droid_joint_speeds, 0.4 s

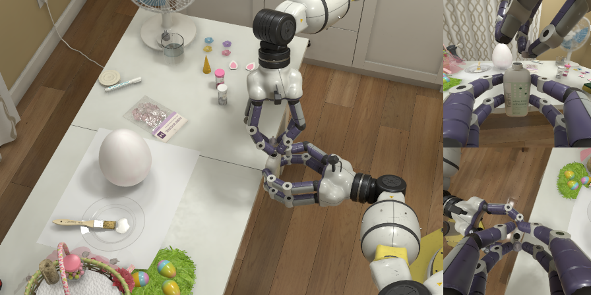R joints 93 7 -82 62 -74 82 -137, 794 119 223, -9 40 -91, 98 22 0, 4, tips 29 -15 233, 29 14 233, -29 24 234, -29 -22 235. L joints 79 36 -114 121 -21 -78 -160, 786 122 104, 97 -21 -14, -21 -98 0, 56, tips 30 40 234, 29 -42 234, -29 -42 234, -29 41 234. Torso joints 562. Camera 701 1245 1670, 13 -59 -79, -98 -18 -3

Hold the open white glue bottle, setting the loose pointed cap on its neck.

[0.00, 0.00, 0.00, 0.00, 0.00, 0.00, 0.00, 0.98, 0.000, 0.000, 0.000, 0.000, 0.000, 0.000, 0.000, 0.000, 0.000, 0.000, 0.000, 0.000, 0.00, 0.00, 0.00, 0.00, 0.00, 0.00, 0.00, 0.79, 0.000, 0.000, 0.000, 0.000, 0.000, 0.000, 0.000, 0.000, 0.000, 0.000, 0.000, 0.000, 0.000]
